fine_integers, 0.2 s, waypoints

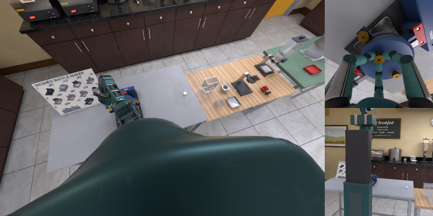R 548 206 170, 4 -11 -99, 39 -91 12, 21, tips 0 -19 151, 17 10 152, -17 10 152. Base. Camera 89 -18 897, 41 -13 -90, -30 -95 0
54807,20573,17001,29614,6127,317,2149,0,-1883,15121,1654,955,15155,-1664,961,15171,0,0,0

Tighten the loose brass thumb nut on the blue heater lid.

54853,20553,17090,30304,-1369,110,690,0,-615,14529,-12,-25,14240,146,-45,14153,3,0,-3
